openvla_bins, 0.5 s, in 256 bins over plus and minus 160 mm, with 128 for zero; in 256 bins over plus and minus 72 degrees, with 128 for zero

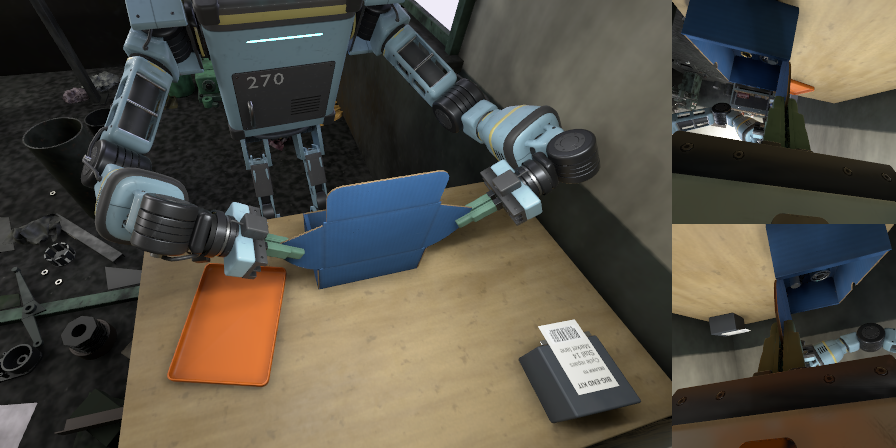R -71 46 555, 76 22 61, -25 -76 59, 2. L 243 -10 615, -80 51 32, 25 76 -60, 2. Base. Camera 1483, 3 -62 -78

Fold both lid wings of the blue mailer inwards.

126 120 136 125 142 145 0 123 120 136 126 114 111 0 128 128 128
